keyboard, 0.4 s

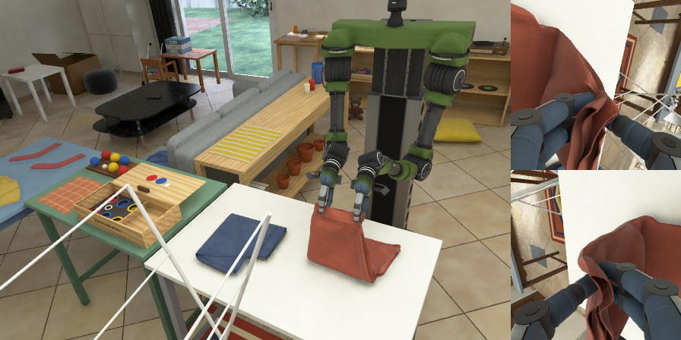R 158 851 1091, -28 75 -59, 32 66 68, 0, tips 0 -5 145, 12 10 148, -12 11 148. L 267 852 1027, -30 71 -63, -31 -70 -64, 0, tips 0 8 143, 12 -9 145, -12 -9 145. Base. Camera 1852, -5 52 85, 100 9 0

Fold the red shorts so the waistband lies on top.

R> d5 f5 w8 L> d5 f5 w8 k1 x1
